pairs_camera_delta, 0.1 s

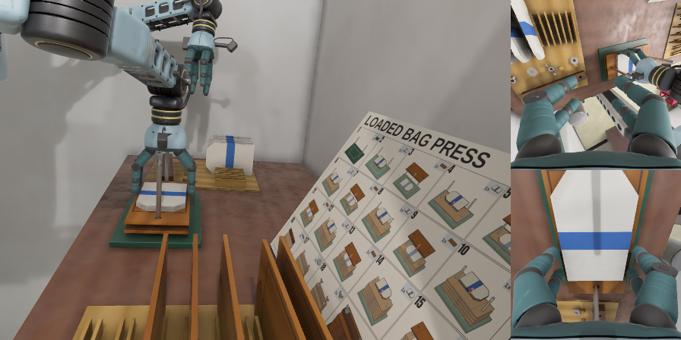R -195 31 805, -10 96 27, -98 -5 -17, 99, tips 19 -58 131, 19 57 132, -19 56 131, -19 -58 131. L -149 -218 966, -10 99 -11, 1 -11 -99, 50, tips 19 33 131, 19 -33 131, -19 -33 131, -19 33 131. Base. Camera 333, 10 -96 -27

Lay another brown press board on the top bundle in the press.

R: position x=+1 y=-14 z=-4 grip=+1 thumb thumb_x=+0 thumb_y=-1 thumb_z=+0 index index_x=+0 index_y=+1 index_z=+0 middle middle_x=+0 middle_y=+2 middle_z=+0 ring ring_x=+0 ring_y=-1 ring_z=+0 | L: position x=+0 y=+0 z=+0 grip=+1 index index_x=+0 index_y=+0 index_z=+0 middle middle_x=+0 middle_y=-1 middle_z=+0 ring ring_x=+0 ring_y=+1 ring_z=+0 | base forward=+0 left=+0 turn_left=+0.0
